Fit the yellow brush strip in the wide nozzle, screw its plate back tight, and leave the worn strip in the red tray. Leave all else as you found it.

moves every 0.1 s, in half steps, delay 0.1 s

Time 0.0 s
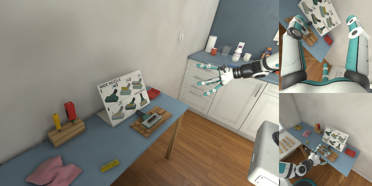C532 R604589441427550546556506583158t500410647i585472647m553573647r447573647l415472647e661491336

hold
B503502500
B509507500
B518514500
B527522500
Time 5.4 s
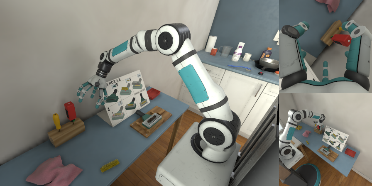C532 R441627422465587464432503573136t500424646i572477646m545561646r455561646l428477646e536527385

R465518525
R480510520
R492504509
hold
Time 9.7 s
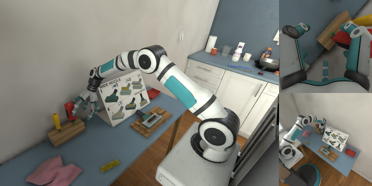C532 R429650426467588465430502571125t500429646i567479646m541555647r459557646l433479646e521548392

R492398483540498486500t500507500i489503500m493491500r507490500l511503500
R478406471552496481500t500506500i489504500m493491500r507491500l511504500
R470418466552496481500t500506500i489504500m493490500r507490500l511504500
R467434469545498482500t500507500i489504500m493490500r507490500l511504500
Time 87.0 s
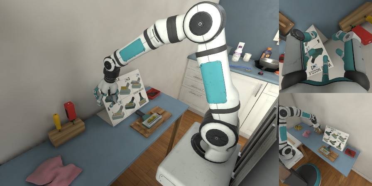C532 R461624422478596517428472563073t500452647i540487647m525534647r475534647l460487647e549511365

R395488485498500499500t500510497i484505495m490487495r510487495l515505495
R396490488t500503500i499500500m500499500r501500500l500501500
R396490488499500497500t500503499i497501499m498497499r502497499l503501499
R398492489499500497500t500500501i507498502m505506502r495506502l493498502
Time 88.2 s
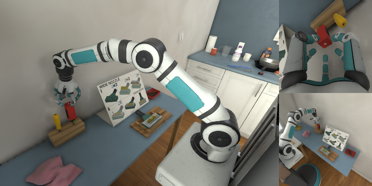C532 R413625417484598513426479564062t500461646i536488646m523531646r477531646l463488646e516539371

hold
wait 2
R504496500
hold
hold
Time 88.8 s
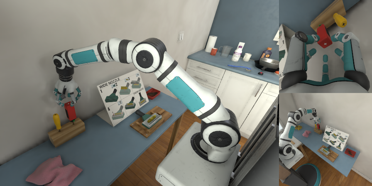C532 R414625417484598514426479564062t500461646i536488646m523531646r477531646l463488646e516539371

hold
R500510504498500496500
R497524508496500495500
R498544506494500494500
R502556501494500494500t500501500i499500500m499499500r501499500l501500500
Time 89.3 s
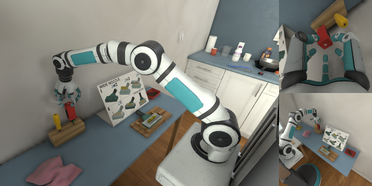C532 R413628418486598512426482565062t500461646i536488646m523531646r477531646l463488646e514542372

R503564499494500494500i498501500m498498500r502498500l502501500
R503564499494500494500t500506498i490503497m494492497r506491497l510503497
R506558499493500493500t500502500i498500500m499499500r501498500l502500500
R506550499493500493500i498501500m499498500r502498500l502501500
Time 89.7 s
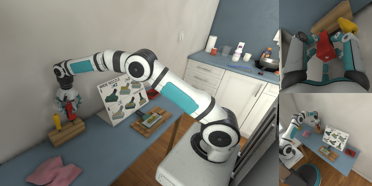C532 R413641418491599508425488565057t500463646i534489646m521529646r479529646l466489646e509551375

R504538500494500494500t500508498i490503497m493491496r507491496l510503497
R503528499494500494500t500518493i477508489m485480489r515480489l523508489
R503514499t500500501i503499501m502502501r499502501l499500501
R506508499t500500501i499501501m501500502r500500501l500500501
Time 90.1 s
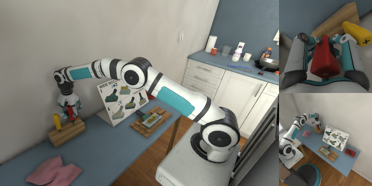C532 R413650418497600503425495566042t500469644i527491644m515523643r484523644l474492644e506559377

Rt500509497i486505495m494489496r507489495l512503495
Rt500519491i473509486m484478486r515477486l526508486
Rt500520490i473509484m483477484r517475484l528508484
Rm485478485r515477484
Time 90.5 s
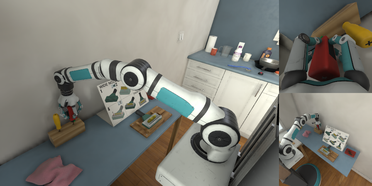C532 R414651418497600503425496566041t500470645i526492644m515522644r485523644l474492644e506560377

Rm487479485r514477485
hold
Ri474508484
hold
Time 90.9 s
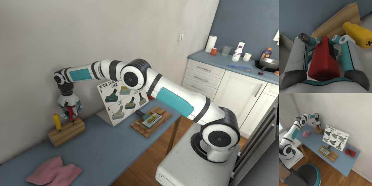C532 R414651418497600503425496566039t500470645i526492644m514522644r486523644l474492644e506560377

hold
hold
hold
hold
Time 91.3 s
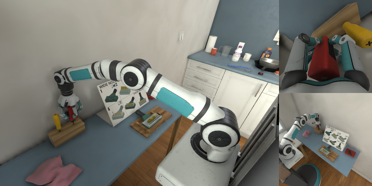C532 R414651418497600503425496566039t500470645i526492644m514522644r486523644l474492644e506560377

Ri474507484m488478486r513476485
hold
R503494499
R503474499
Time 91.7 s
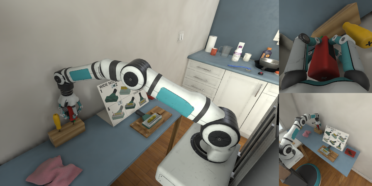C532 R414651418497600503425496566039t500470645i526492644m514522644r486523644l474492644e506560377

R503450499
R504426498
R507418497
R513412499502500504500
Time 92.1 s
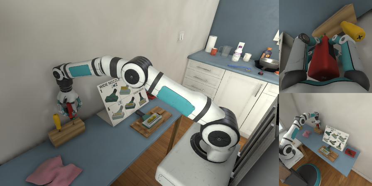C532 R414643417497600503425496566039t500470645i526491644m514521644r486522644l474492644e507556376

R524414499504502505500
R559440505502504504500
R591476511500506500500t500520490r512476485l527507484
R609494516498506499500
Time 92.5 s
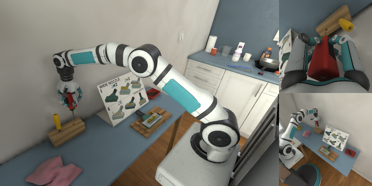C532 R419627417495600505426493567039t500470645i526491644m514521644r486522644l474492644e514542374

R612496515498506499500
R613496516497506498500
R613496516497508498500
R612496518499508497500i473507484m489478487
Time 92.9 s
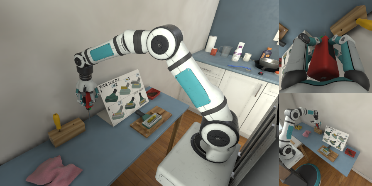C532 R442627421495600504429494570039t500470645i526491644m514521644r485522644l474492644e529526373

R611496517499506497500
R612498515497506498500
R612498515497506498500
R612496515499506497500
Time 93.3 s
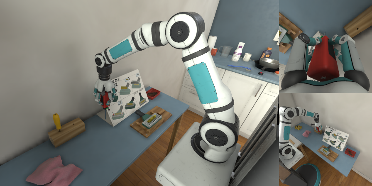C532 R466628424496600503432495574039t500470645i526491644m514521644r485522644l474492644e542516372

R611496517499508497500
R611498517498508499500
R611498517498506499500i473506484r511476486
R612496515499506497500
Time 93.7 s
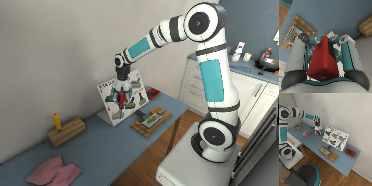C532 R489628428497600502436496577039t500470645i526491644m514521644r485522644l474492644e555510369

R612496515498508496500
R611498517498508496500
R609500516499506497500t500521489m490479487
R592508512498504499500
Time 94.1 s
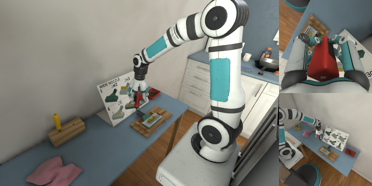C532 R512628431498600501440498580039t500470645i526491644m514521644r485522644l474492644e565506366

R570520510498504499500
R541532507
R518536502
R504526500
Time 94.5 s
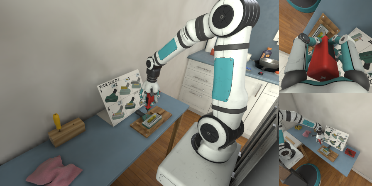C532 R528632434498600500443499582039t500470645i526491644m514521644r485522644l474492644e569506366

hold
R501498498
hold
Rm491479488l528508483
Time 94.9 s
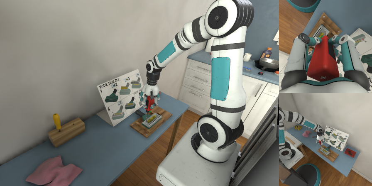C532 R528636434499600500442499582039t500470645i526491644m514521644r485522644l474492644e568506368

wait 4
R501498498
hold
Rr510477486
hold
hold
R504502500
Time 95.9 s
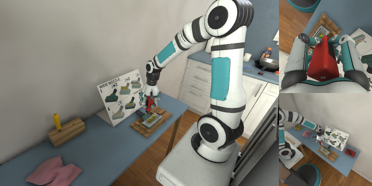C532 R528636434499600500442499582039t500470645i526491644m515521644r485522644l474492644e568506368

R506508502
R503510502
R502506501
R503502499t500522488m492480489r510477487
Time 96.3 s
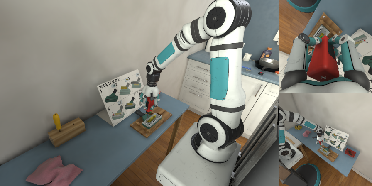C532 R528639434499600500442499582039t500470645i526491644m515521644r485522644l474492644e568507369

R503500499
hold
R501498498
hold
hold
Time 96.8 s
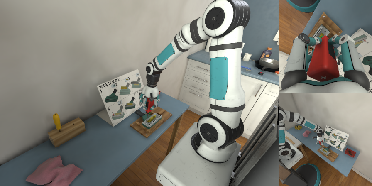C532 R528639434499600500442499582039t500470645i526491644m515521644r485522644l474492644e567507370

R503498499
R503504499
R503512499500502500500
R503518499t500521489i473506484r509477487l529507482
hold
R502514497t500519491i474509485m485479485r515478485l526508485
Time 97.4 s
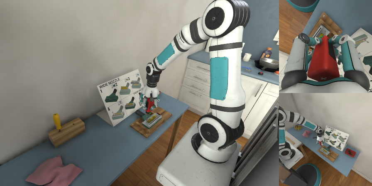C532 R528640434499600501443499582039t500470644i526491644m515521644r485522644l474492644e567507370

R502512497
hold
R504510498500502500500
hold
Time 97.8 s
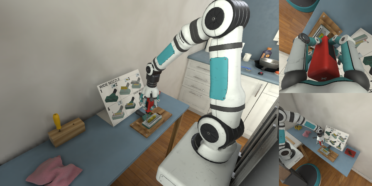C532 R528640434499600500443499582039t500470645i526492644m514521644r486522644l474492644e567507370

hold
R501510498
hold
R502512497
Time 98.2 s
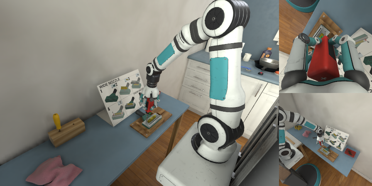C532 R528640434499600501444499583039t500470645i526492644m514521644r486522644l474492644e567507370

R504510498500502500500
hold
R501510498m487478486r514477485
R501510498
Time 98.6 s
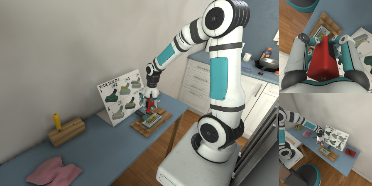C532 R528640434499600501444499583039t500470645i526492644m514521644r486522644l474492644e567507370

hold
R503512499
R503512499500502500500
hold
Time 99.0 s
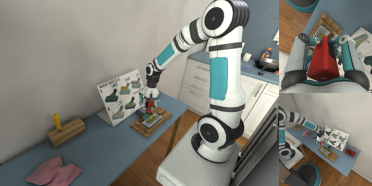C532 R528640434499600501444499583039t500470645i526492644m514521644r486522644l474492644e567507370

hold
hold
hold
hold
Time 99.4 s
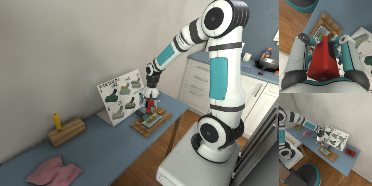C532 R528640434499600501445499583039t500470645i526491644m515521644r486522644l474492644e567507371

R501512498500502500500t500520490i473511483m484481485r509475485l526505485
Ri473514483m480483485r504474486l525501486
R500512500500506500500i473516483m478484485r501473487l524499487
R502498501500500500500
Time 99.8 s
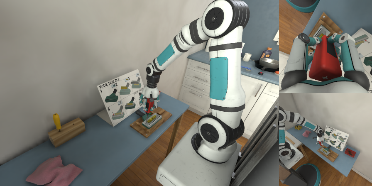C532 R528640434499600500443499582039t500469645i527487645m520517644r493524643l476496643e567507371

Ri473517483m477485485r500472487l525498487
Ri472518482l525498486
hold
Ri473518482m480484486r499471487l525497486
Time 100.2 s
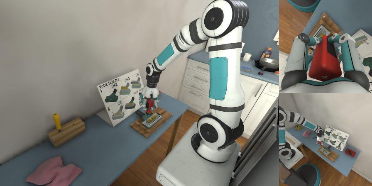C532 R528640434499600500441499581038t500469645i527488645m517519643r492524643l476495643e567507370

R502500501500504500500
R500500500500490500500t501521490i473519482r498470486l526496486
R500498500500474500500
R501498498500468500500
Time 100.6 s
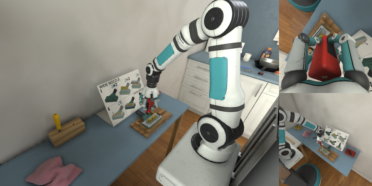C532 R528640434499600500438499578038t500469645i527489645m515519643r490523643l476494644e567507370

R503498499500470500500t501521489m485483487l527499485
R503498499500472500500t501521489m488482487r505473485l528502484
R502496501499474502500t501521489i476513484m491481488r508474485l529504483
R500496500501476503500t501521489i477511485m494480489r511476485l530507483
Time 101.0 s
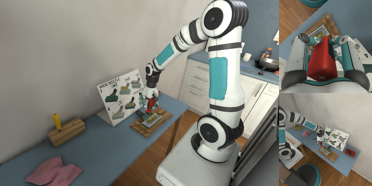C532 R528640434500600500420500561038t500469645i525494644m508522643r482519644l474488645e567507370

R500494500502480501500i477509485m497480489l529509483
R501490498500486500500i477508485m497479489r513478485l529510483
R501488498499492502500
Ri476507485m498479489r513478485l529510482
